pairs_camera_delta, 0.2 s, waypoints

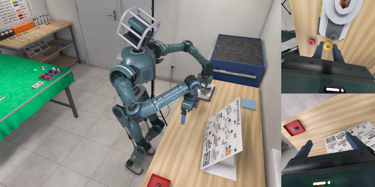R 248 115 1012, 3 79 61, 51 -54 67, 110. L 499 -41 1528, 3 79 62, 88 27 -39, 31. Base. Camera 1037, -3 -79 -61

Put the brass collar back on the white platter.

R: position x=+0 y=+0 z=+0 | L: position x=+28 y=-38 z=+22 rotation rx=+0.2 ry=-0.1 rz=-0.1 grip=-11 | base forward=+0 left=+0 turn_left=+0.0
